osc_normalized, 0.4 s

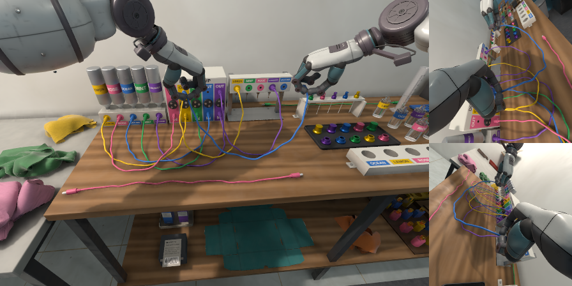R 818 -337 988, 26 11 -96, 28 94 18, 0, tips 24 48 133, 27 69 135, 9 54 89. L 815 34 985, 19 10 -98, -36 93 3, 0, tips 25 -48 134, 28 -68 136, 8 -54 89. Base. Head -5 38. Camera 263 -7 1246, 78 -6 -62, -8 -100 0

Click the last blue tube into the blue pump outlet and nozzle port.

[0.323, 0.005, -0.072, 0.068, -0.049, 0.278, 1.00, 0.000, 0.000, 0.000, 0.000, 0.000, 0.000, 0.000, 0.000, 0.000, 0.321, -0.375, -0.106, -0.168, -0.065, -0.331, 1.00, 0.000, 0.000, 0.000, 0.000, 0.000, 0.000, 0.000, 0.000, 0.000, 0.000, 0.000, 0.000, 0.000, 0.000]
